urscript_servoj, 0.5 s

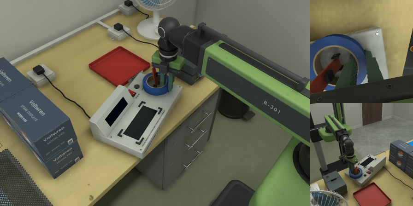R joints 7 52 0 -90 67, 616 -70 817, 0 0 -100, -96 -28 0, 18. Torso joints 573. Camera 142 517 1540, 46 -50 -74, -74 -67 0
servoj([0.1224, 0.052, -0.0021, -1.5745, 1.1621])
rq_move(213)
set_torso([0.573])

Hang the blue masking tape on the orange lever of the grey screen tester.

servoj([0.1223, 0.051, -0.0020, -1.5718, 1.1624])
rq_move(183)
set_torso([0.570])
